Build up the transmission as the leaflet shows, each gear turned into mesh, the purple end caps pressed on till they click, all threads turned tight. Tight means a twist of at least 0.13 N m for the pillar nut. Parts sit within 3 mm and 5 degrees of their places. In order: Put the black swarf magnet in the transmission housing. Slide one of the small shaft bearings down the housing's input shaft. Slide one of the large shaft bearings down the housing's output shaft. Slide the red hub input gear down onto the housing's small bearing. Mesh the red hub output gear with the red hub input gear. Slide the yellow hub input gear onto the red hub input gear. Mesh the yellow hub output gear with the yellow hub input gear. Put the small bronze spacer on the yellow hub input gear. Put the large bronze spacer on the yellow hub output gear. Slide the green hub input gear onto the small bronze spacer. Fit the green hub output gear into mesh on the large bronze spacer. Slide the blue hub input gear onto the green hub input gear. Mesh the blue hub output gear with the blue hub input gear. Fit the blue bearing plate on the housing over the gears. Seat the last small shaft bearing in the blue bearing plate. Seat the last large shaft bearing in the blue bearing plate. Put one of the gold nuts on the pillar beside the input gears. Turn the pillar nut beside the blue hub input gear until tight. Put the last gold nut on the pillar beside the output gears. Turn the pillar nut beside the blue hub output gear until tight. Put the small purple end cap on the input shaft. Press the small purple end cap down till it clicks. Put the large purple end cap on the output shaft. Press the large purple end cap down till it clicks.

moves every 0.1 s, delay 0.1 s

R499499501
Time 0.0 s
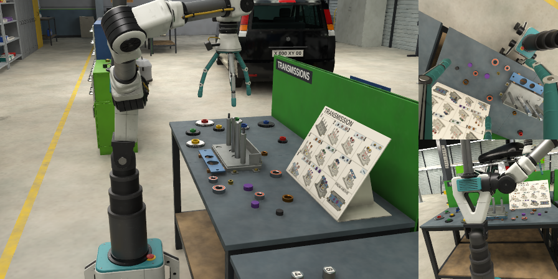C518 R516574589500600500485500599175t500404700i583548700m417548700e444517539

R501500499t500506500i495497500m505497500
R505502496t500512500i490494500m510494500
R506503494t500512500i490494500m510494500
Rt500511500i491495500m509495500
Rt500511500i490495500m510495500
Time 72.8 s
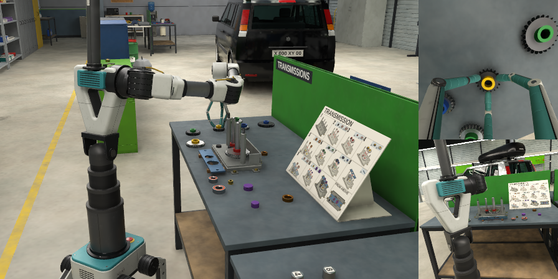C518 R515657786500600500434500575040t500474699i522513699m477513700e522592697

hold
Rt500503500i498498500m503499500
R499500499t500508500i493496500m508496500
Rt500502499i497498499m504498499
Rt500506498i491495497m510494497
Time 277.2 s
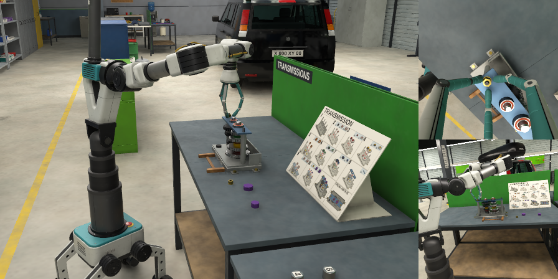C518 R524621707500600500564500423026t500480700i517509700m483510699e486548627

R499499501500431500500
R498499500500431500500
R499498500500430500500t500504500i497499500m502498500
R499498500500430500500t500506500i495498500m504497500
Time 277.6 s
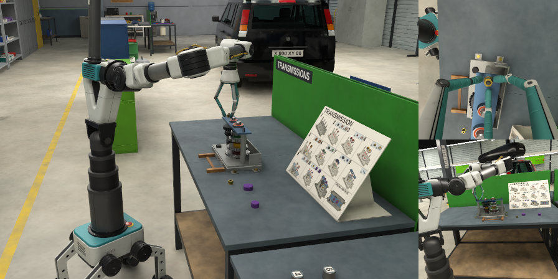C518 R524621707500600500600500490026t500481700i517509700m483510699e486551627

R499498500500433500500t500506500i495497500e503512499
R498499500500452500500t500506500i500499500m504498500
R498499500500473500500t500500499m504498500
Rm504498500
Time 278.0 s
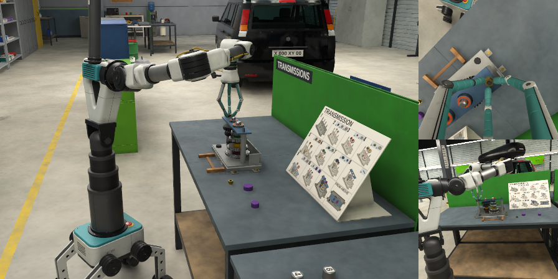C518 R525621707500600500584500555017t500487700i514511700m488507699e487554626

Rm504498500
Rt500501500i497497499m501499500
Rt500509497i486492495m511493495
R498499500500503500500t500517493i476486489m522488489
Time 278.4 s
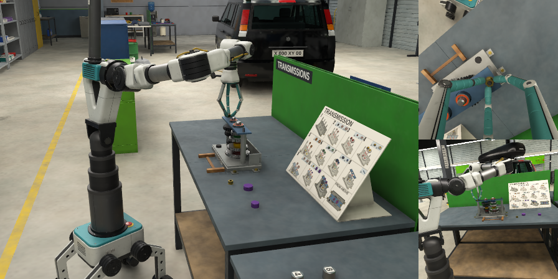C518 R524621707500600500581500559016t500487699i516509700m490506700e487554626

R498499500500510500500t500521491i469482485m529484485
R498498500500517500500t500515495i475486489m522489490
R499497501500521500500t500511496i476487490m518499494
R499497501500522500500t500514495i474484488m520501493
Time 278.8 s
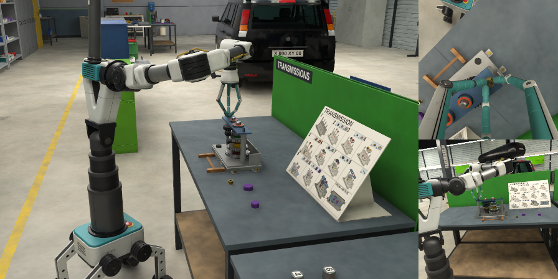C518 R524622707500600500587500549010t500491697i515509700m493497697e487554626

R500498501500523499500t500516494i471482486m524500491
R500498501500523499500t500519493i468481485m527498489
R500498501500524499500i467482484m527498489
R500498502500523500500t500518493i466486485m527498489
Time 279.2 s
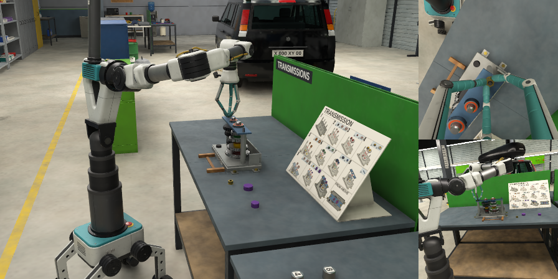C518 R524622707500600500597500526009t500491697i517504699m493499697e487554626

R500498502500523500500i466489485
R501497502500523500500
R501497503500524499500t500516494i464492486m526495489
R501498503500522499500i463493486
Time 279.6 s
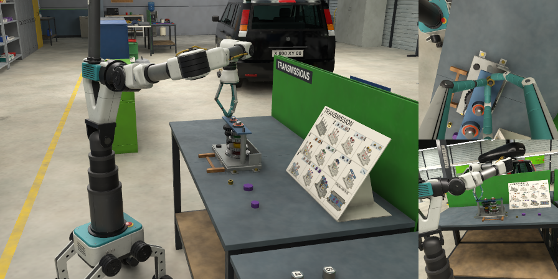C518 R524622706499600500600501500009t500492697i519502699m495502698e487552626

R501498503500518499500i462495485m525493489
R502498503501513499500
R502498502501510499500t501515494i461496485
R503498502501508499500
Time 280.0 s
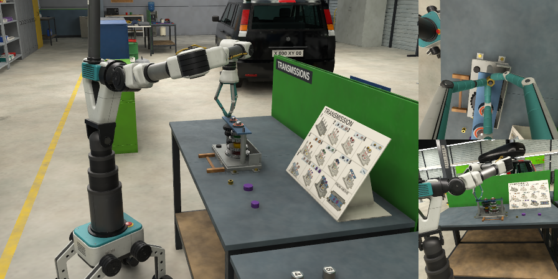C518 R523622707499600500598501481009t500492697i518502699m494502698e487551627

R503498502500508499500t501514495i460497485m526492488
R503498502500508499500
R499499501500500500500t501514495i459498485m526491488
Rt501514495i459499484
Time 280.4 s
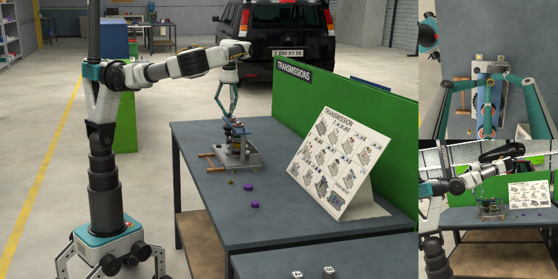C518 R523622707499600500596500473009t500492697i518502699m494502698e486551627

Rt501513495i458500484
hold
Rt501512495
Rt501511496i459500484m524491489
Rt501505498i468501489m517496493
R500499500500500499500t501501500i474502493m513499496
Rt501499500i479502494m509500497
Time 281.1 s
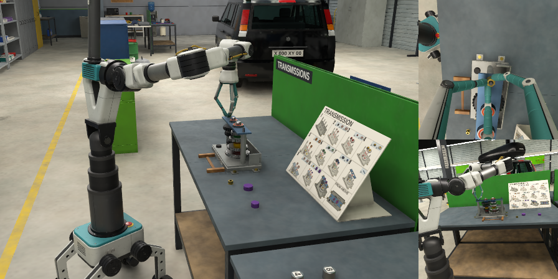C518 R523622707499600500597501476009t500492697i518504699m494503698e486552626

Rt501499500i483503496m506500498
R500498500t501499501i485503497m505500499
R500495499t500499501i487503497m504501499
R500492499i488503497m504501499
R500490499i489503498m503501499
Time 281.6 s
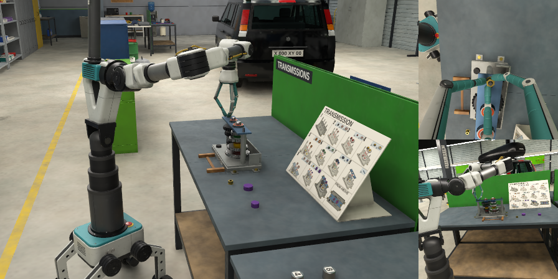C518 R523621707500600500597500476013t500489699i518504700m492504699e486552626

R501487499i490503498m503500499
R502487500
R501489501t500502499i498496499m501498499
R500493502m501498500
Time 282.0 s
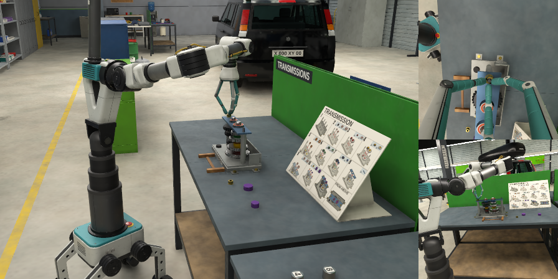C518 R524618707500600500597500476007t500489699i509508698m494504698e486550626

Rt500500501i503500502m498501502
Rt500502502i499499502m501500502
R499499500t500502501i498499501m502499501
Rt500505500i495498500m504497500
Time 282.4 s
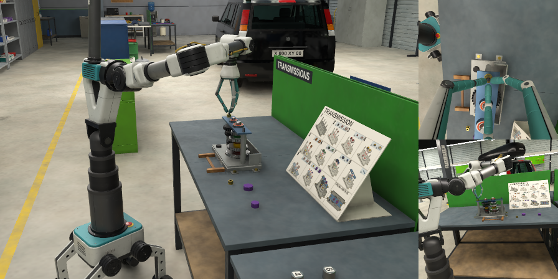C518 R524617707500600500597500476007t500490700i511506700m493504699e486549627

Rt500506500i495497500m503498500
Ri495497500
R498499501t500502499i498499499
Rt500505498i495497498m507495498
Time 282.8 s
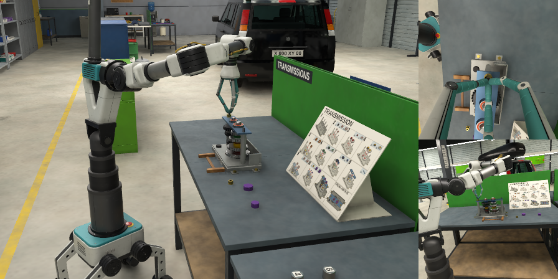C518 R524617707500600500597500476000t500494701i506504700m495503701e486549627

hold
Rm506496497
Ri495497498
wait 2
Rt500501499i498499499m502498499
Rt500493499i505503499m494502499
Rt500487499i510506499m488506499
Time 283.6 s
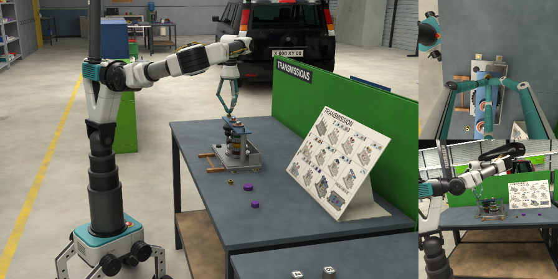C518 R524617707500600500597500476000t500494700i506503700m495503700e486549627

Rt500487500i511506500m488507500
hold
Rm497502500
Ri501501500
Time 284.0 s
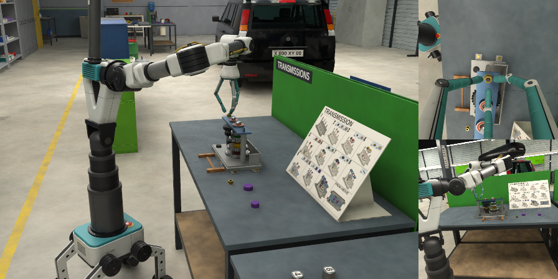C518 R524617707500600500597500476027t500480699i517510699m483510700e486549627

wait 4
R499503500
R499507500
R499511500
R498511500
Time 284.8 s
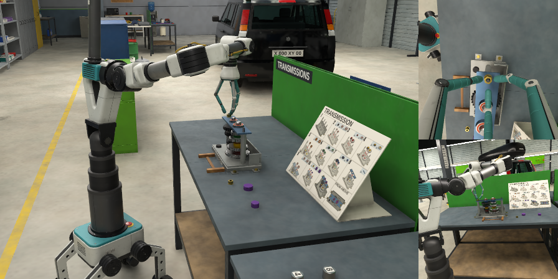C518 R524619707500600500597500476028t500480699i518510699m483510699e486550627

R498508500
hold
hold
hold
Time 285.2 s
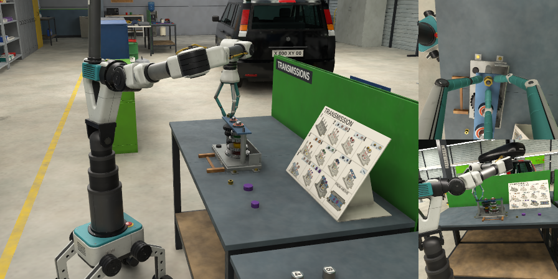C518 R524621707500600500597500476028t500480699i518510699m483510699e486551627

hold
R499498501500480500500t500502499i497498499m503498499
R499498501500460500500t500508498i491495497m509495497
R499498501500443500500t500504500i496498500m504498500
R498499500500441500500t500502501i502501501m502499501
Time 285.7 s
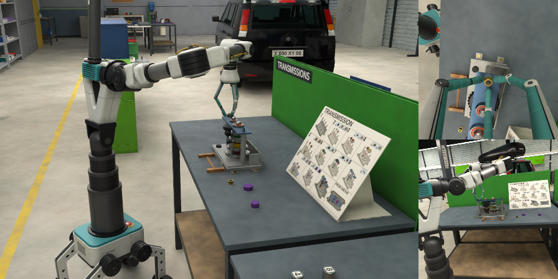C518 R524621707500600500600500493020t500483698i514508698m486508698e487551627

R498499500500456500500t500496501m501499502
hold
Rm504498500
Rm504497500
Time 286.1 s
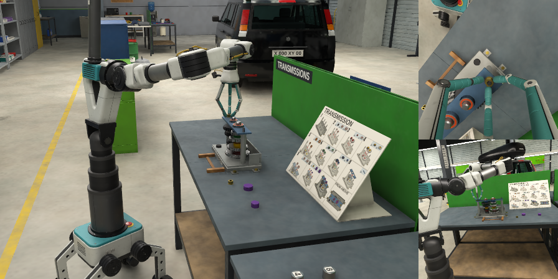C518 R524621707500600500589500545020t500481699i516509699m489506700e487552627

Rm505497500
Rt500505498i494496498m506496497
R498498500500503500500t500513496i485491495m515492493
R498499500500510500500t500518494i477487491m523487488
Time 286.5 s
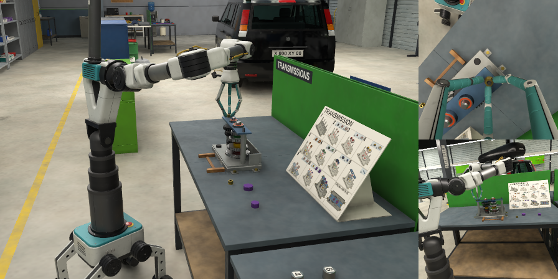C518 R525621707500600500589500546015t500484698i515508699m492504700e487552627

R497498500500517500500i477488490m523487488
R498498500500521500500t500508498i484492494m516491493
R498498500500523500500t500508497i483492493m516490492
R498498500500523500500t500510497i480492492m518487491
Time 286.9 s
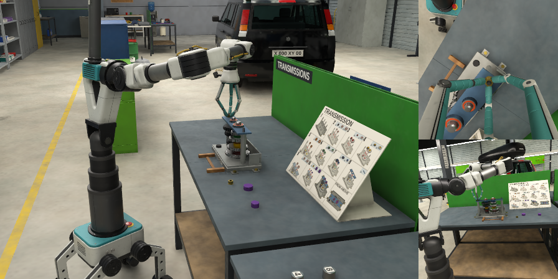C518 R525621707500600500595500530012t500487698i515506699m493505699e487552627

R498498501500523499500t500512496i476492491m520486490
R498498501500523499500t500513495i474493490m520484489
R498498501500523499500i473494490m519483489
R498498501500523500500i472496490
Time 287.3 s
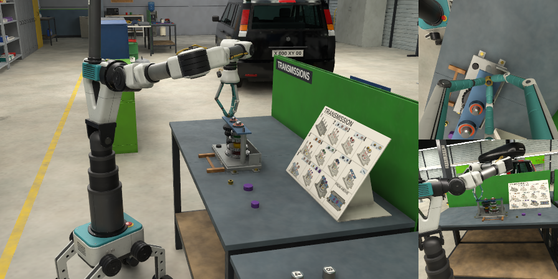C518 R524621707500600500600500505012t500488697i516504698m495507699e487551627

R499498501500521500500i472497490m518481489e501505499
R499498501500517500500
R499498501500513500500i471499490m517479489
R499499500500497500500
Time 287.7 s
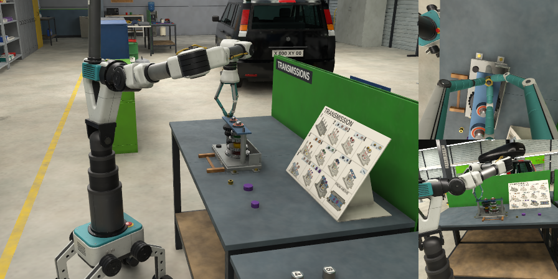C518 R524621707500600500598500483012t500488697i516503698m495507699e487551627

Ri470501490m516478489
hold
Ri469502490m516477489
hold
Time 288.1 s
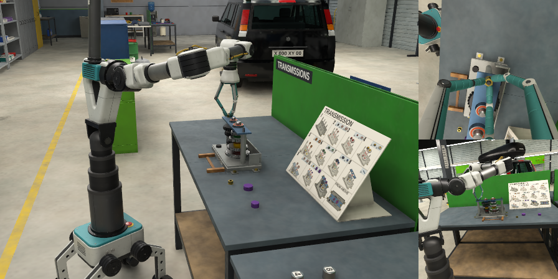C518 R524621707500600500599500487012t500488697i516504698m495507699e487552627

Rt501509497i474503492m511479491
Rt501506498i482501494m507483494
Rt501502500i511493503m504502499
R500498502t500503500i513495505m507508500
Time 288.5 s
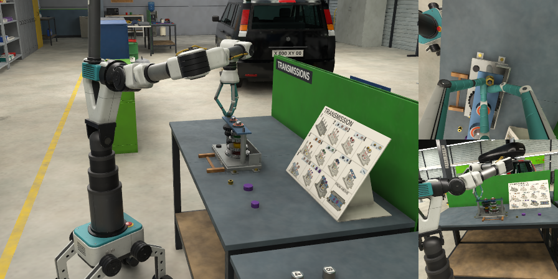C518 R524622707499600500599501487008t500488697i493507692m494491695e487552626

R499497502t500502500i513497505m507508501
R499496503t500502500i512498505m505505501
R499494504t500500501i512499505m503504501
R499491503
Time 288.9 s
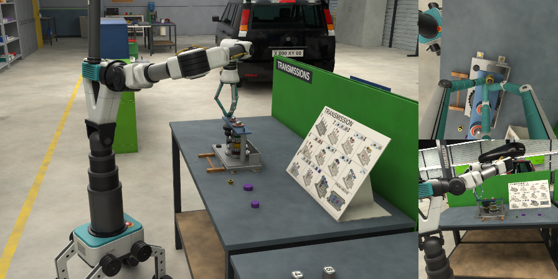C518 R524621706499600499599500487005t500488698i496508694m495496698e487551627

R499489503i510498503m503502499
R499487503t500501500i508498502m503501499
R498487503t500502499i506495501m504502499
Rt500502500m504501500
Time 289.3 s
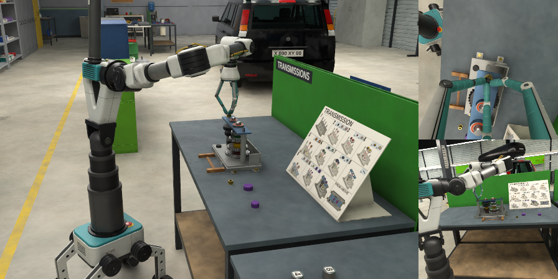C518 R524618707500600500599500487004t500488699i507507698m496499698e486550627

hold
Rt500501501i500499502m500501502
Rt500503500i499499501m500501501
Rt500504501i497499501
Rt500504500i496498500
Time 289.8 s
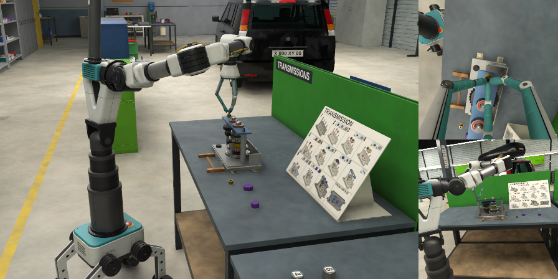C518 R524616707500600500599500487002t500490699i509505699m497501700e486549627

R499499500t500505500i495498500
Rt500506500i495497500
Rt500504499i495497498m505497498
R499499500t500505498i494497497m506496498
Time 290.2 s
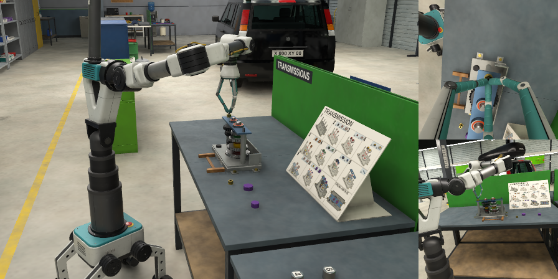C518 R524617707500600500599500487000t500494700i506504701m496503700e486549627

Ri494497497
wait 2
Ri495497498m505496498
Rt500499499i499500499m500499499
Rt500491499i507504499m492504499
Rt500486499i511507499m487507499
Rt500488500m488507500
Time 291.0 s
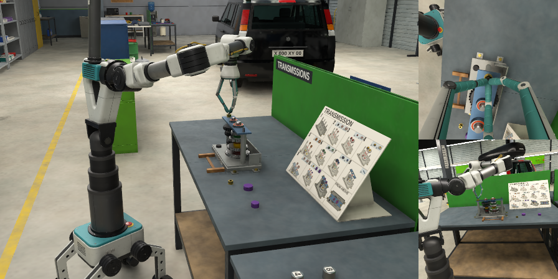C518 R524617707500600500599500487003t500491699i507504699m494503700e486549627

hold
hold
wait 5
R498503500
R498507500
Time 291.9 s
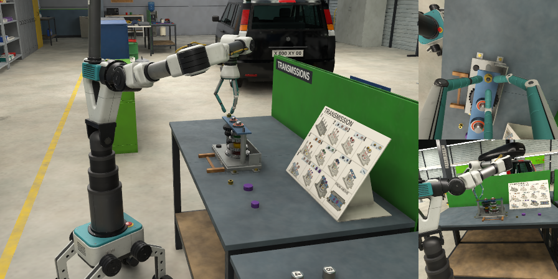C518 R524617707500600500599500487028t500479699i517510699m483510700e486549627

R498511500
R499512500
R499509500
hold
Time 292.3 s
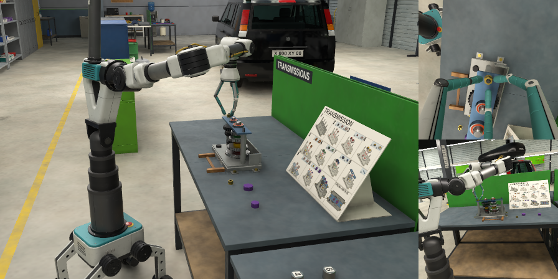C518 R524620707500600500599500487028t500479699i517510699m483510700e486550627

hold
hold
hold
R498498501500486499500t500501500i498499500m503498499
R498498501500471499500t500507498i492495497m509494497
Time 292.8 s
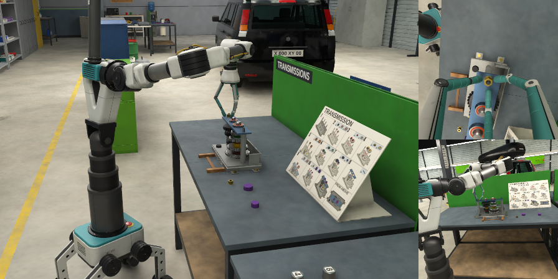C518 R524621707499600500599500487028t500479699i517510699m483510700e487551627

R498498500500459500500t500504500i497498500m504498500
R499499500500458500500t500503501i502501501m502499501
R499499500500469500500t500502501m501500501
R498499500t500504500m503498500
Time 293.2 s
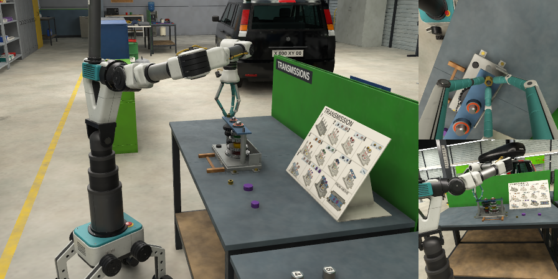C518 R525621707500600500597500523019t500484699i515510699m488507699e487552627

Rt500505500m503498500
Rt500499500m503498500
Rm503498501
Rm504498500
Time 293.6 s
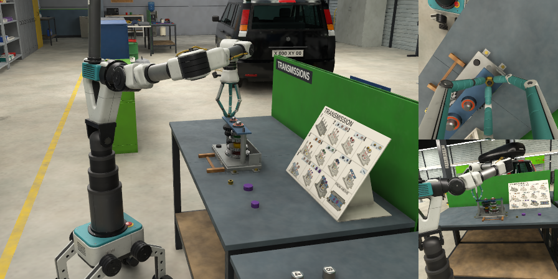C518 R524621707500600500593500538016t500486700i516510699m491505699e487553626

R499499500500504500500t500506498i494496498m505497497
R499498500500511500500t500512496i488492495m511494494
R498498501500518500500t500514496i485491494m514492493
R498498501500521500500t500513496i484491494m515491493
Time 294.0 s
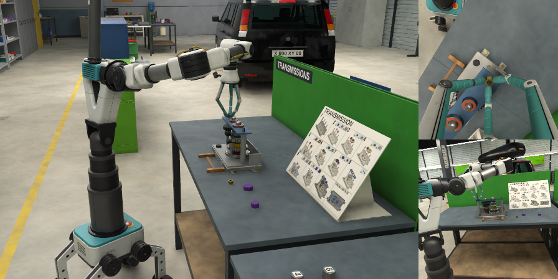C518 R525621707500600500595500532012t500487699i515508699m493504699e487553626

R499498501500523500500i484492494
R499498501500523500500t500514495i481492493m516488492
R499498501500523500500t500516494i477492492m518486491
R499498501500523499500t500518493i474492490m519484489
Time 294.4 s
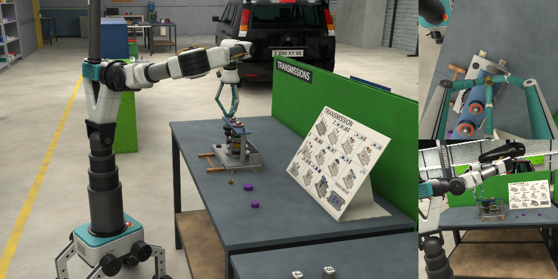C518 R524621707500600500600501507012t500488699i516506699m494506698e487551627

R499498501500523499500i473493490
R499498502500524499500i472495490m518483490
R500497502501521500500i471497490m516482490
R500497502501517500500i470498490m515480490e501506499
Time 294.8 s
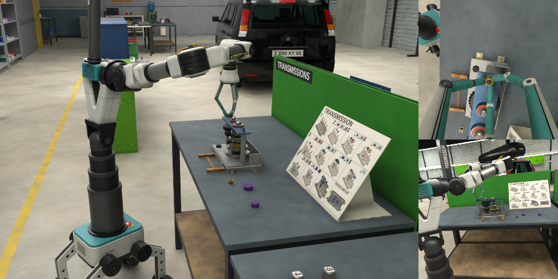C518 R524622707500600499598500481012t500489698i517504698m496508698e486550627

R499499501500496500500i469500490m515478490
hold
Ri496487497m516488492
Rt500517494i502489500m520498492
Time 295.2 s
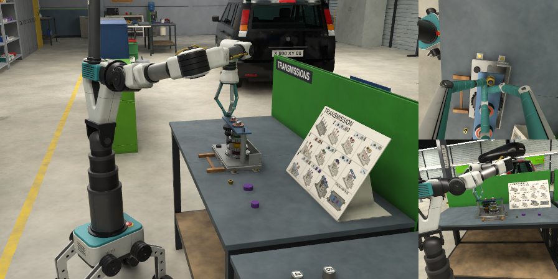C518 R523622707499600499598501481006t500491697i490506690m495493696e487551627

hold
Rt500514496i505492502m517500495
Rt500511497i509494503m513502497
R501499501501500499500t500496501i516498508m501509503
Ri513497507m503508503
R501499502
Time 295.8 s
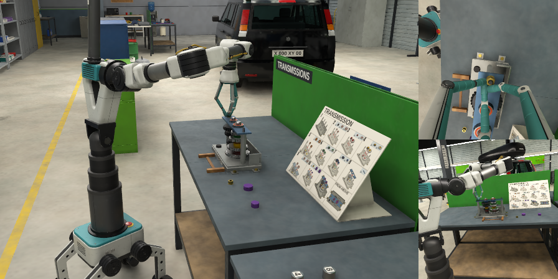C518 R524621706500600499598500482007t500489699i491505693m493494697e486552626

R500498502i514498506m503509501
R500496502t500505498i508495503m508506498
R500493502t500507498i507494502m510504497
R500491502t500505499i507495502m508504498
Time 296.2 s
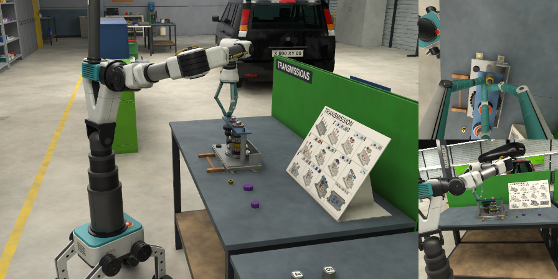C518 R524620706500600500598500482007t500487699i493505695m493495699e486551626

R500488503t500504499i506495502m507504499
R499488502t500497501i506496503m501507501
Rt500501500i501495500m506503499
Rt500498501i502497501m501504501
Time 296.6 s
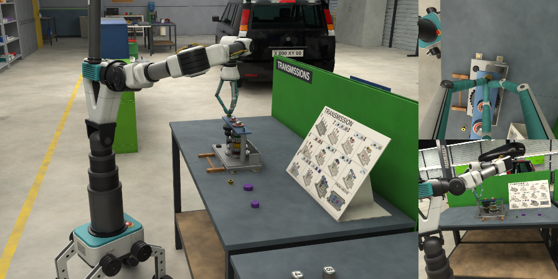C518 R524618707500600500598500482002t500489699i502505699m494498699e486549627

Rt500504501i498498500m503501501
hold
Rt500505500
Rt500507499
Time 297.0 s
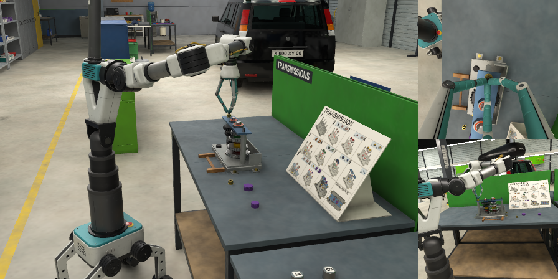C518 R524617707500600500598500482001t500491700i505503701m495501700e486549627

Rt500505498i493496497m508498497
R499499500t500504498
Rm507497497
Rt500504499
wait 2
Rt500503499i495497498m505498498
Rt500497499i502501498m498502498
Rt500489500i510505499m491506499
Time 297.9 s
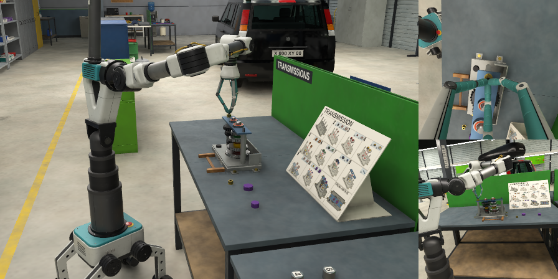C518 R524617707500600500598500482000t500493700i505503701m495502700e486549627

Rt500487500i513507500m488508500
Ri510506500
Rm495503500
Ri501501500
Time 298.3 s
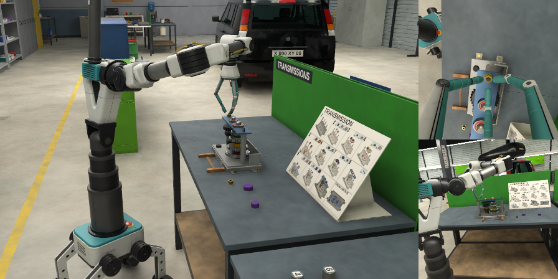C518 R524617707500600500598500482025t500480700i517509700m484509700e486549627

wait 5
R499503501
R499507501
R498511500
R498511500
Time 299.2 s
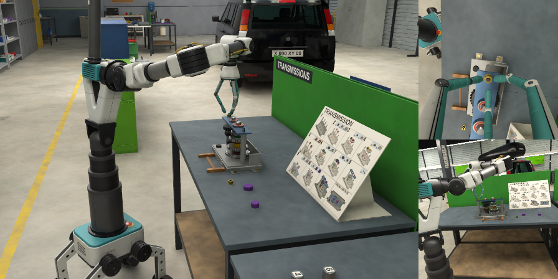C518 R524618707500600500598500482028t500479700i518510700m482510699e486550627

R498508500
hold
hold
hold
